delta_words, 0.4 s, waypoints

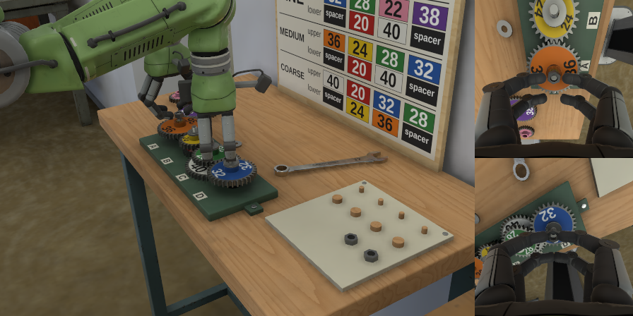R -56 392 750, 0 100 0, 5 0 -100, 13, tips 18 -15 131, 18 14 131, -18 6 130, -18 -6 130. L -154 403 965, 0 100 0, -89 0 -45, 21, tips 19 19 131, 18 -19 130, -18 -18 131, -18 18 130. Base. Camera 466, -3 47 88, 100 7 0

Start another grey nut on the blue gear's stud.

R right 1 down 2 near 1 tipaway 0 close 13t500503498i500494497m500496498r500504498 L right 1 cw 2 close 11t500494500i500505500m500505500r500495500 B500500500
